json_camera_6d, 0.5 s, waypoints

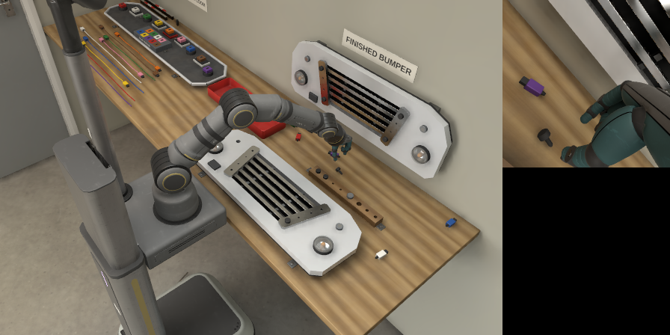R 306 -43 1563, 2 73 68, 78 -43 45, 21, tips 13 16 105, 13 63 106, 5 36 62. Base. Camera 1162, 0 -71 -70
{"arm": {"position": [0.306, -0.043, 1.563], "rotation": [-0.623, -0.522, 0.583, 0.782, -0.435, 0.447], "gripper": 0.021, "thumb": [0.013, 0.016, 0.105], "index": [0.013, 0.063, 0.106], "middle": [0.005, 0.036, 0.062]}, "base": [0.000, 0.000, 0.000]}

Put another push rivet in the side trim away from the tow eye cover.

{"arm": {"position": [0.312, 0.001, 1.630], "rotation": [-0.540, -0.230, 0.810, 0.806, -0.419, 0.418], "gripper": 0.021, "thumb": [0.013, 0.016, 0.105], "index": [0.013, 0.063, 0.106], "middle": [0.005, 0.036, 0.061]}, "base": [0.000, 0.000, 0.000]}
